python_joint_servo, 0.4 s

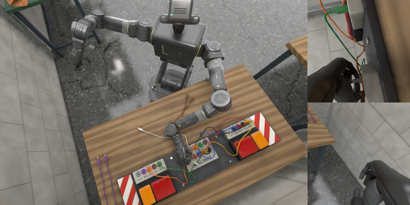R joints 131 87 -87 112 -102 95 -138, 420 -470 1042, 0 0 -100, 92 -38 0, 15, tips 17 26 107, 17 68 108, 6 43 74, -10 40 66, -22 39 59. L joints 106 26 -120 76 27 -87 50, 684 331 882, 8 90 -43, -98 0 -18, 0, tips 12 -37 105, 18 -58 108, 7 -45 63, -10 -43 56, -22 -42 51. Torso joints 186. Base. Camera 693 132 1781, -28 -15 -95, -38 93 -4
right.servo_j([2.281, 1.518, -1.521, 1.949, -1.788, 1.666, -2.401])
right.gripper.move(0.015)
right.move_thumb(0.017, 0.026, 0.107)
right.move_index(0.017, 0.068, 0.108)
right.move_middle(0.006, 0.043, 0.074)
right.move_ring(-0.010, 0.040, 0.066)
right.move_little(-0.022, 0.039, 0.059)
left.servo_j([1.843, 0.447, -2.099, 1.323, 0.474, -1.522, 0.865])
left.gripper.move(0.000)
left.move_thumb(0.012, -0.037, 0.105)
left.move_index(0.018, -0.058, 0.108)
left.move_middle(0.007, -0.045, 0.063)
left.move_ring(-0.010, -0.043, 0.056)
left.move_little(-0.022, -0.042, 0.051)
torso.move(0.186)
base.move(0.000, 0.000, 0.000)

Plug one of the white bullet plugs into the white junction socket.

right.servo_j([2.283, 1.519, -1.519, 1.949, -1.787, 1.667, -2.402])
right.move_thumb(0.017, 0.025, 0.107)
right.move_little(-0.021, 0.039, 0.059)
left.servo_j([1.867, 0.414, -2.092, 1.263, 0.588, -1.516, 0.654])
left.move_thumb(0.022, -0.063, 0.086)
left.move_index(0.025, -0.030, 0.086)
left.move_middle(0.007, -0.045, 0.062)
